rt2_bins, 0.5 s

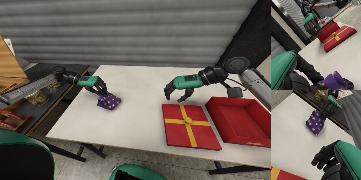R 449 -72 951, 1 13 -99, 3 99 13, 34, tips 15 22 124, 21 71 125, 4 71 125, -12 71 122, -28 73 109. L 428 298 915, 9 -48 -87, -17 86 -48, 3, tips 15 -35 125, 23 -52 126, 8 -54 128, -13 -48 122, -28 -49 109. Base. Head 15 37. Camera 145 23 1283, 68 21 -71, 26 -97 -4

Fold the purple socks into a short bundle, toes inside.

0 128 128 128 128 128 128 164 128 128 128 128 128 128 128 128 128 128 128 128 128 128 128 124 157 101 89 119 176 255 128 128 128 128 128 128 128 128 128 128 128 128 128 128 128 128 128 128 128 128
